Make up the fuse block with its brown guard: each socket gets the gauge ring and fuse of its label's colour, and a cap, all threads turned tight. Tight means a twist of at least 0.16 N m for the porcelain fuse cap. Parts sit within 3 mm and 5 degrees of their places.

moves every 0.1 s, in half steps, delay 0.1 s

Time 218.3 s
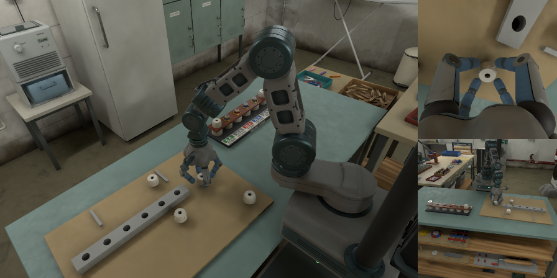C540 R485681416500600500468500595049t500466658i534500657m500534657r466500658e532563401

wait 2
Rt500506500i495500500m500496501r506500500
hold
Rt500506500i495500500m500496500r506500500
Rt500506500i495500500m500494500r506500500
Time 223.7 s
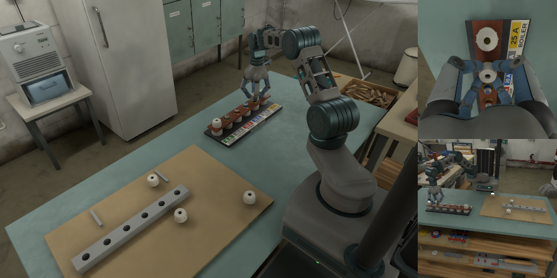C540 R546671536500600500499500400032t500475657i526500657m500526657r475500657e570586471

R500502500500544500500
R500504500500576500500i485499494r516499493
R501504498500600500500
R501504498500614500500
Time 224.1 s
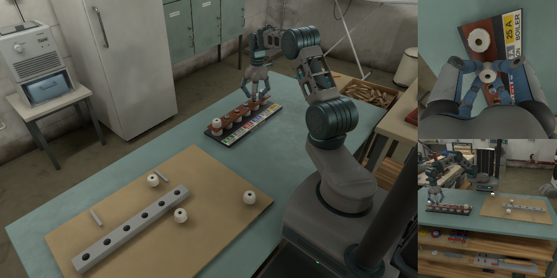C540 R547672536500600500469500405032t500475657i526500657m500526657r475500657e569585471

R501504498500616500500
R501504498500618500500
R501504498498618499500
R501504498498618499500
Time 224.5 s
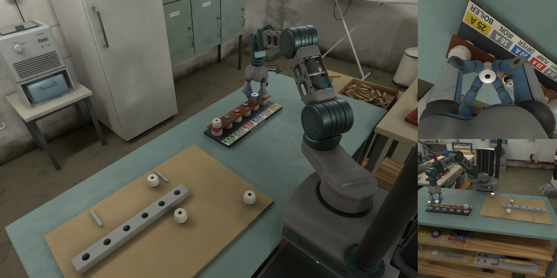C540 R547672536500600500414500448032t500475657i526500657m500526657r475500657e567584470

R501504498500616500500
R501504498500616500500
R499504497498618499500i486499494r516499493
R499504497498618499500i486499494r516499493
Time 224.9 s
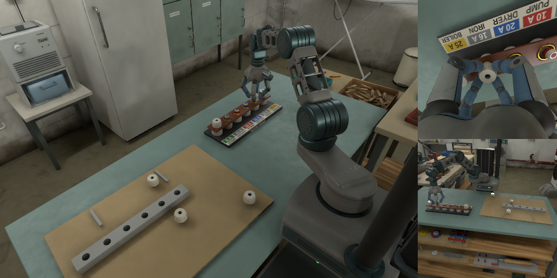C540 R547672536500600501408500539032t500475657i526500657m500526657r475500657e565584469

R499504497500616500500i486499494r516499493
R499504497500616500500i486499494r516499493
R498504499500618500500i486499494r516499493
R498504499500618500500i485499494r516499493
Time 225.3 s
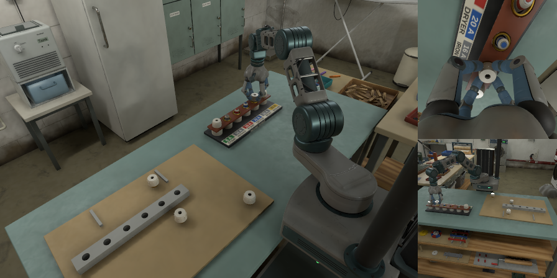C540 R547672535500600500457500590032t500475657i526500657m500526657r475500657e562585468

R498502499500616500500i485499494r516499493
R498504499500616500500i485499494r516499493
R498504499500618500500i485499494r516499493
R498504499500618500500i485499494r516499493
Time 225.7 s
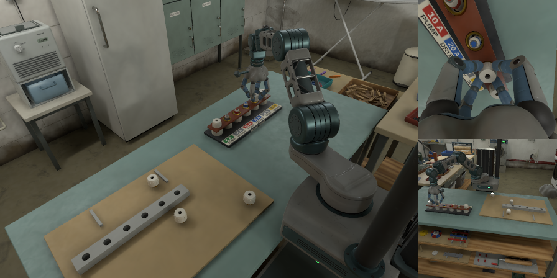C540 R546672535500600500539500592032t500475657i526500657m500526657r475500657e560586468

R498504499499616502500i485499494r516499493
R500504500500616500500i485499494m499485494r516499493
R500504500500616500500i485499494m499485494r516499493
R500504500500618500500i485499494m499485494r516499493
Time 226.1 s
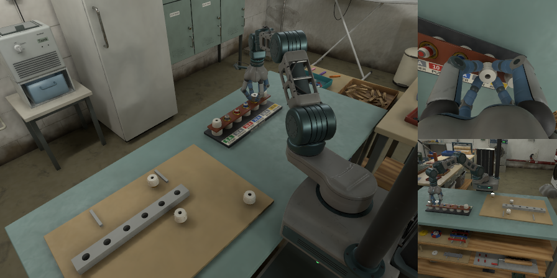C540 R546672535500600500597500523032t500475657i526500657m500526657r475500657e559587467

R500504500500618500500i485499494m499485494r516499493
R500504500500618500500i485499494m499485494r516499493
R500504500500610500500i485499494m499485494r516498493
R500502500500570500500i485498494m499485494r516498493
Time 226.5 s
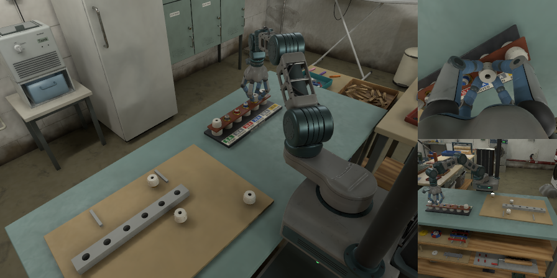C540 R546672536500600500582500443032t500475657i526500657m500526657r475500657e557589467

R500502500500528500500i485498494m499485494r516498493
Ri485498494m499485494r516498493
Ri485498494m499485494r516498493
Ri485498493m499485494r516498493
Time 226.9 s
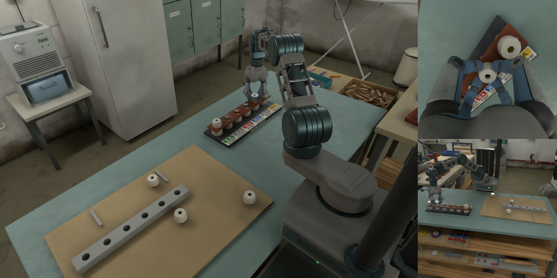C540 R546672536500600500561500420032t500475657i526500657m500526657r475500657e557589466

R500502500500498500500t500505498i492499497m500492497r508499497
R500502500500494500500t500499500i500500501m500499500r501500500
R501502498500484500500t500498500i502500500m500502500r498500500
R501504498500472500500t500496500i504500500m500504500r496500500
R501504498500448500500t500494500i506500500m500506500r493500500
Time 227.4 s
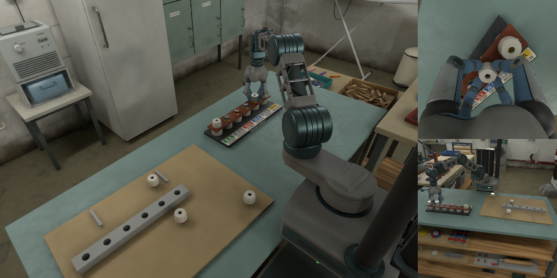C540 R546672536500600500563500422034t500474657i527500658m500527657r474500658e557589466

R500500500500414500500t500494500i506500500
R500498500500392500500i503500500m500502500
R500500500500386500500t500499500r499500500
R502500501500384500500
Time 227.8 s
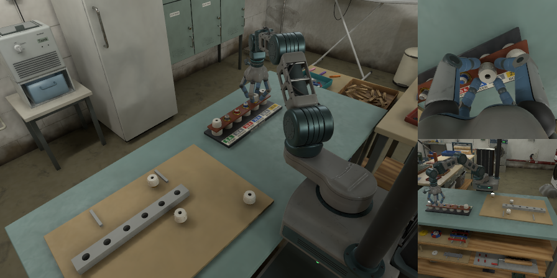C540 R546673535500600500595500469047t500467657i533500657m500533657r467500658e558588467

R500498500500384500500
R500500500498384499500
R500500500498384499500
R500500500500384500500
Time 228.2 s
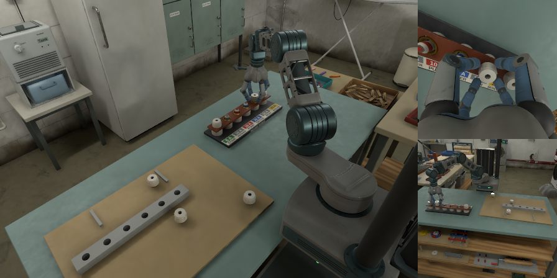C540 R546673535500600500587500550047t500467657i533500657m500533657r467500658e559587468

R500498500500384500500
R500500500500384500500
R499500502500386500500
R500500500500386500500
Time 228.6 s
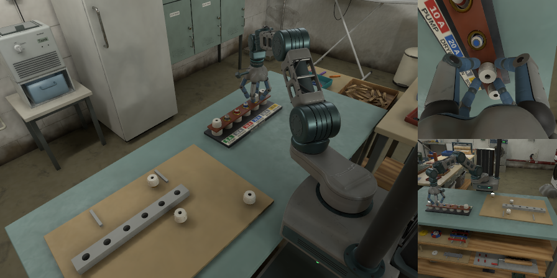C540 R547673535500600500521500598047t500467657i533500657m500533657r467500658e561586468

R501498498498384499500
R500500500498384499500
R500500500500384500500
R500500500500384500500
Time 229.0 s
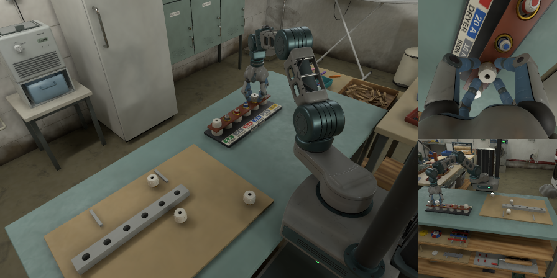C540 R547672535500600500450500587047t500467657i533500657m500533657r467500658e563585469

R500500500500384500500
R500500500500386500500
R500500500500386500500
R500498500500384500500
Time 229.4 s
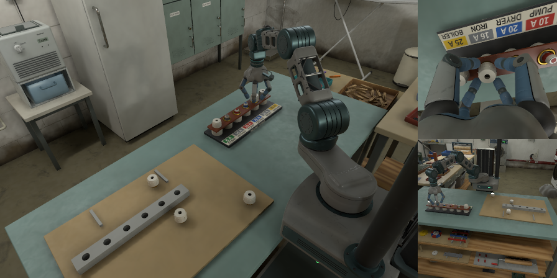C540 R546673536500600500402500521047t500467657i533500657m500533657r467500658e566585470

R500500500498384499500
R500500500500384500500
R500500500500384500500
R500498500500384500500
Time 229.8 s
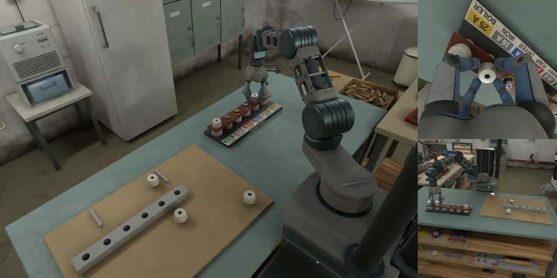C540 R546672536500600500425500434047t500467657i533500657m500533657r467500658e568585470

R500500500500386500500
R500500500500410500500
R500500500500454500500
hold
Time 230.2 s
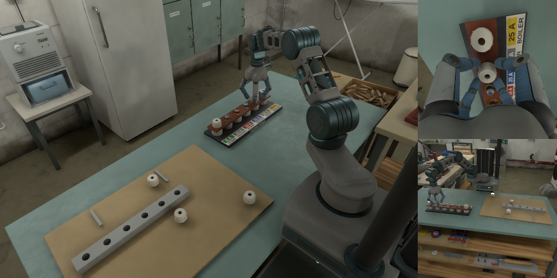C540 R547672536500600500486500401047t500467657i533500657m500533657r467500658e570586471

hold
hold
R501498498500504500500t500505500i495500500m500495500r506500499
R500500500500510500500
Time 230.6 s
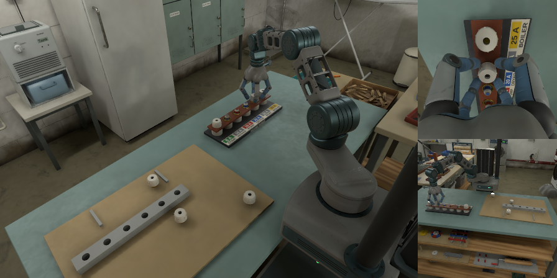C540 R547672536500600500498500400046t500467657i533500657m500533657r467500658e570586471

R500500500500522500500t500505500i495500500r506500500
R500500500500538500500t500505500i495500500m500495500r505500500
R500500500500570500500t500505500i495500500m500495500r505500500
R500500500500598500500t500501500i499500500m500499500r502500500
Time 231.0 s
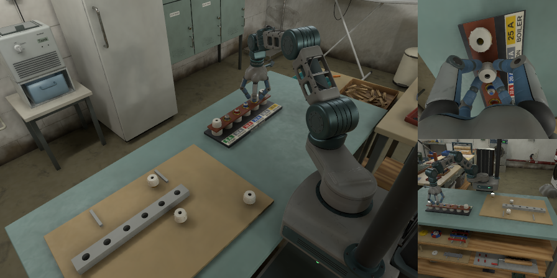C540 R546672536500600500477500403036t500473658i528500658m500528658r473500658e569586471

R500500500500612500500t500504498i493500497m500494497r507500497
R500502500500616500500t500508496i487500494m500488494r513500494
R500502500500616500500t500511495i484500493m500484493r516500492
R501500498500616500500
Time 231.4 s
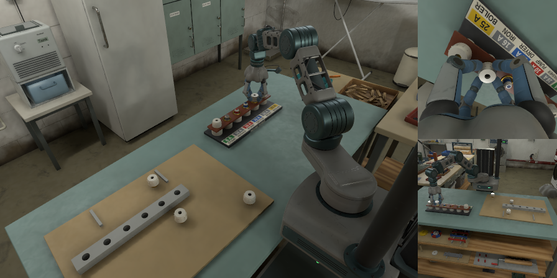C540 R546673536500600500414500449034t500474657i527500657m500526657r474500657e568585470

R501500498500616500500t500509496m500486494
R501500498500616500500
R500500500500616500500
R498500499498616499500
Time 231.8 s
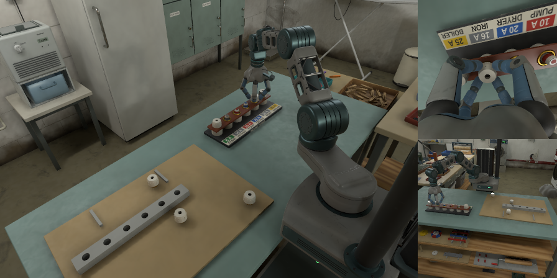C540 R547673536500600500405500530033t500474657i527500657m500526657r474500657e565585469

R498500499498616499500
R500500500500616500500
R501500498501616498500
R499500497500616500500
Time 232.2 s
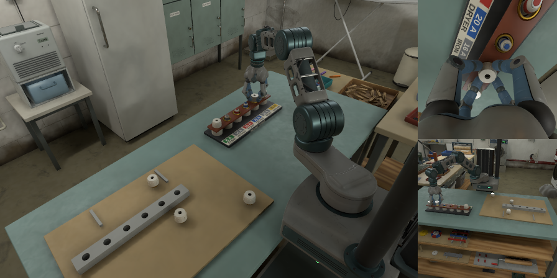C540 R547673536500600500449500586033t500474657i527500657m500526657r474500657e563585469

R498500499500616500500
R500498500500614500500
R500500500500614500500
R498500499500616500500
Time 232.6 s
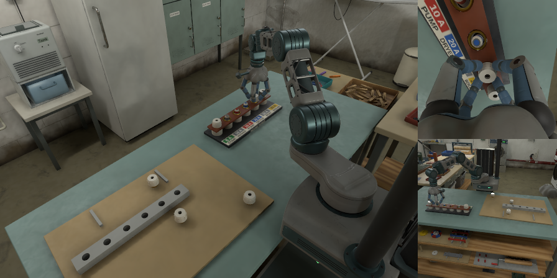C540 R547673536500600500529500596033t500474657i527500657m500526657r474500657e561586468

R498500499500616500500
R500500500500616500500
R500498500500616500500
R500500500500616500500
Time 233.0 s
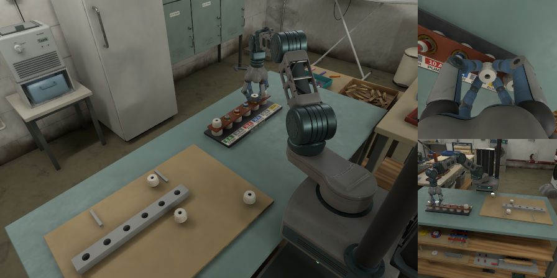C540 R547673536500600500595500533033t500474657i527500657m500526657r474500657e559587468

R500500500500616500500
R498500499500616500500
R500500500500616500500
R500500500500608500500
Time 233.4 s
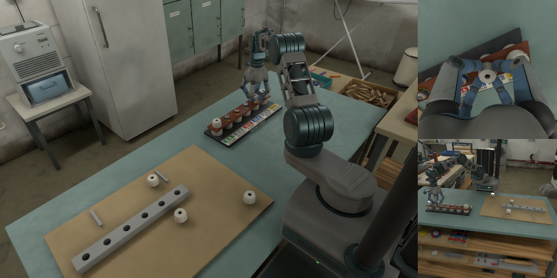C540 R546673535500600500587500452033t500474657i527500657m500526657r474500657e558589467

R500498500500570500500
hold
hold
hold
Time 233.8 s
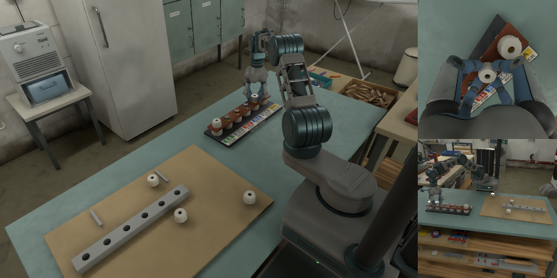C540 R546673536500600500561500421033t500474657i527500657m500526657r474500657e557589467

R500498500500500500500
Rt500507497i489500495m500489495r511500495
R500498500500496500500t500502500i496500499m500496499r504500499
R500498500500490500500t500499500i501500500m500501500r499500500
R500498500500478500500t500497500i503500500m500503500r497500500
R500500500500462500500t500496500i504500500m500504500r496500500
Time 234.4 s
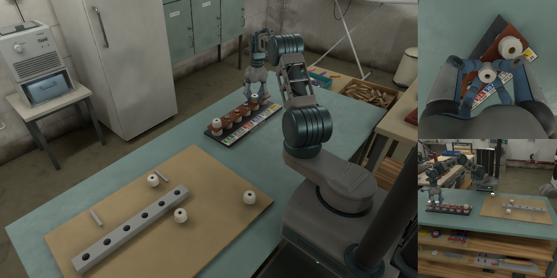C540 R546673536500600500565500424036t500472657i528500658m500528657r473500658e557589467

R500500500500432500500t500496500
R500500500500402500500i503500500m500503500r497500500
R500500500500386500500r498500500
R500500500500384500500t500499500r498500500
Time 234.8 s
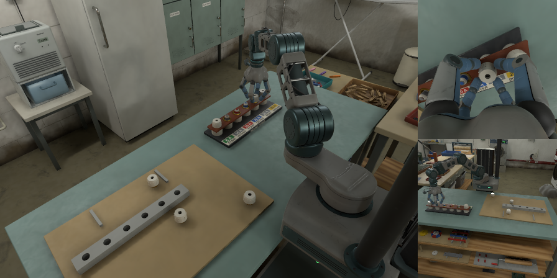C540 R546673536500600500595500469044t500468657i532500658m500531657r469500657e558588467

R500500500500384500500i501500500m500501500
R500500500500384500500
R501500498500384500500
R500500500499384502500
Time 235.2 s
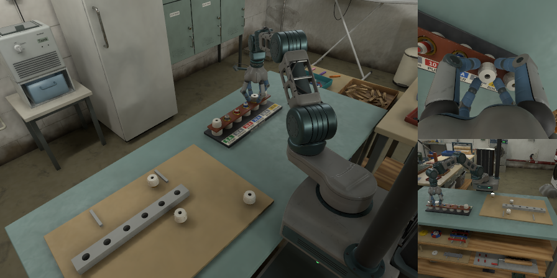C540 R546673536500600500587499550046t500468657i533500658m500532657r468500658e559587468

R500500500498386499500
R502500501498386499500
R498500499500384500500
R500500500500384500500
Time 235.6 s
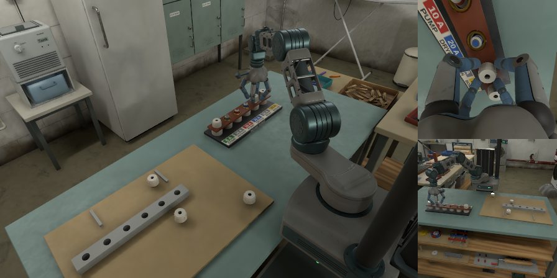C540 R546673536500600500532500595046t500468657i533500658m500532657r467500658e561586468

R500500500500384500500
R500500500500384500500
R500498500500384500500
R500498500500386500500
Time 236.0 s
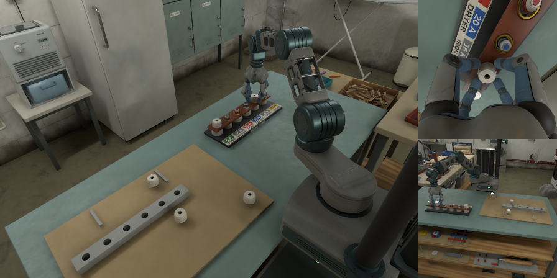C540 R546673536500600500442500581046t500468657i533500658m500532657r467500658e563585469

R500500500498386499500
R500500500498384499500
R500500500500384500500
R501500498500384500500
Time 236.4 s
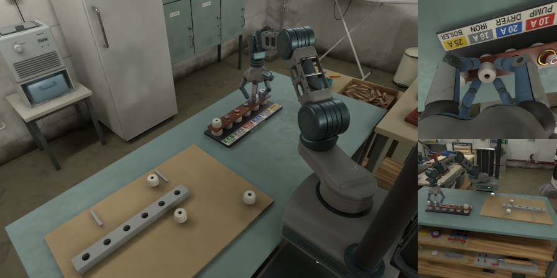C540 R546673536500600500401500511046t500468657i533500658m500532657r467500658e565585470

R501500498500384500500
R500500500500386500500
R500500500500386500500
R500500500500384500500
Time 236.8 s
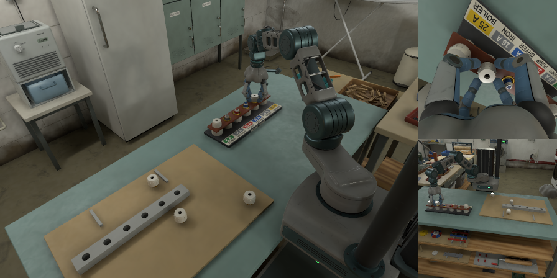C540 R546673535500600500418500442046t500468657i533500658m500532657r467500658e568585470

R500500500500384500500
R500500500500392500500
R500500500500430500500
hold
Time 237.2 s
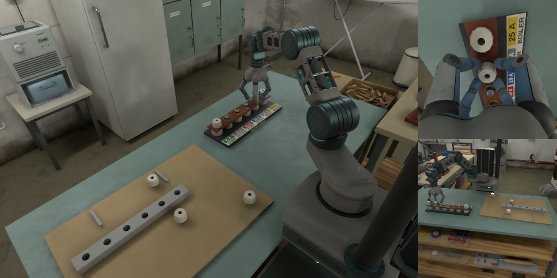C540 R547673535501600500493500400046t500468657i533500658m500532657r467500658e569586471

hold
hold
Rt500505500i495500500m500495500r505500500
hold
Rt500505500i495500500m500495500r505500500
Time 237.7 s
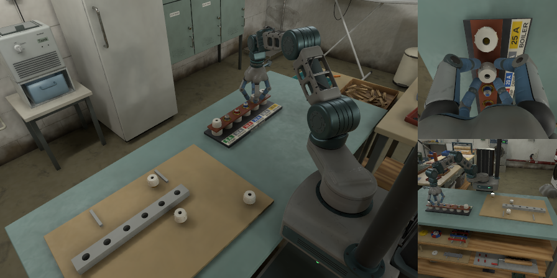C540 R546673535501600500498500400041t500470657i531500658m500530657r469500658e570586471

Rt500505500i495500500m500495500r505500500
Rt500499500i495500500m500495500r505500500
Rt500503499i496500499m500496499r504500499
Rt500509496i487500494m500487494r513500494
R500500500t500515493i478500489m500479489r521500489
R500500500500510500500t500516492i476500487m500477487r524500487
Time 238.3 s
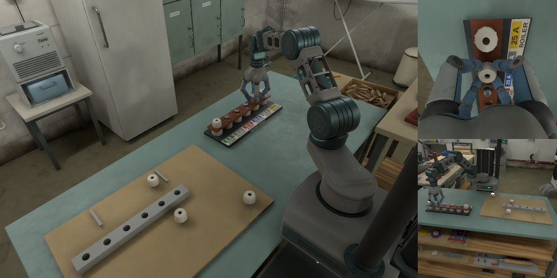C540 R546673535501600500498500400034t500473657i527500658m500526658r474500658e570586471

R500498500500528500500m500477488
R500498500500558500500r523500488
R500498500500590500500t500515494i477500488
R500498500502608501500
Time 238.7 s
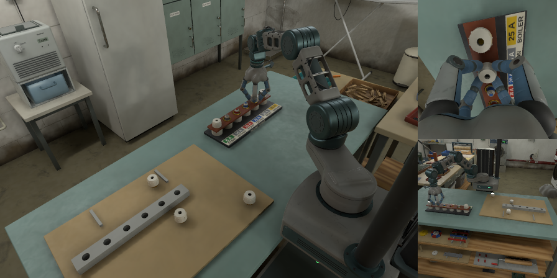C540 R546673536500600500477500403032t500474656i526500657m500525657r475500657e569586471

R500498500500614500500
R500498500500616500500
R500498500500616500500
R500498500500616500500
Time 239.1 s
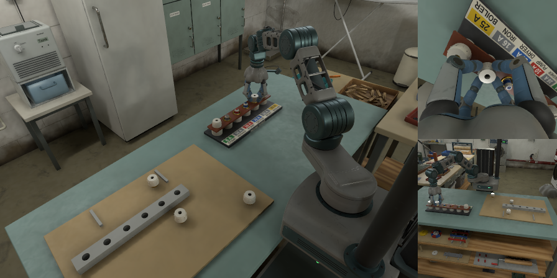C540 R546674536500600500414500449032t500474657i526500657m500525657r475500657e567585470

R500498500500616500500
R500498500500616500500
R501498498500616500500
R501498498500616500500
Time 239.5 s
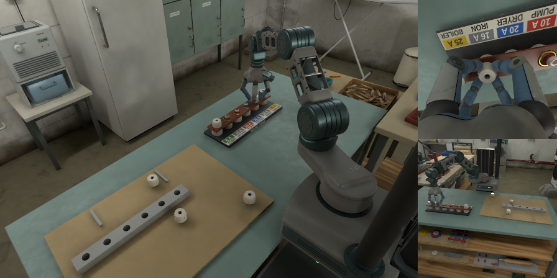C540 R546674536500600500404500530032t500474657i526500657m500525657r475500657e565585470

R500498500500616500500
R500498500500616500500
R501498498500616500500
R501498498500616500500
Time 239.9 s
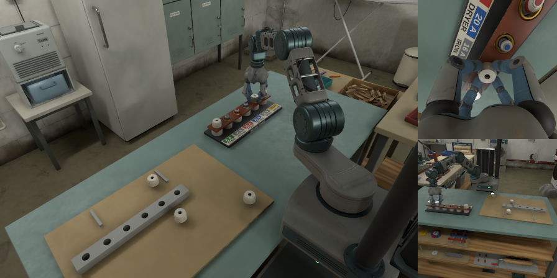C540 R547674536500600500458500591032t500474657i526500657m500525657r475500657e563586469

R498498499500616500500
R498498499500616500500
R498498499500616500500
R500498500500616500500
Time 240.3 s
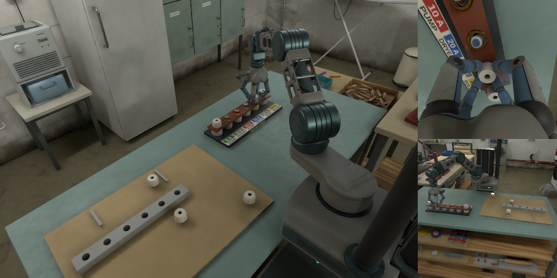C540 R547674536500600500539500592032t500474657i526500657m500525657r475500657e561586469

R500498500500616500500
R500498500500616500500
R498498499501616498500
R498498499501616498500
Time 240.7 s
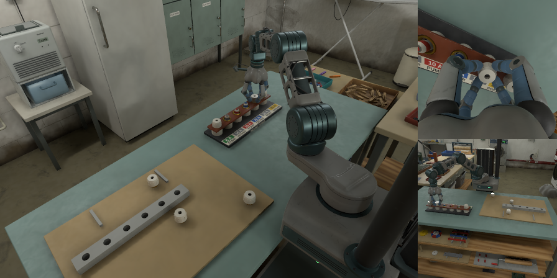C540 R547674536500600499595500532032t500474657i526500657m500525657r475500657e559588468

R500498500500616500500
R500498500500616500500
R501500498500618500500
R501500498501596498500
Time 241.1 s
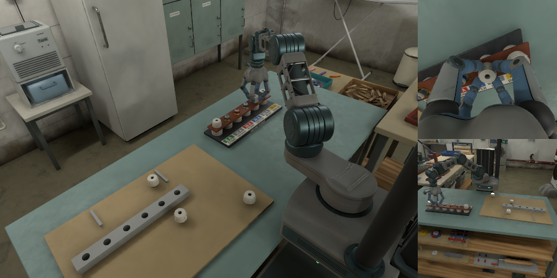C540 R546674536500600500593500463032t500475657i525500657m500526657r474500657e558589467

R501500498501552498500
R501502498500518500500
hold
Rt500512494
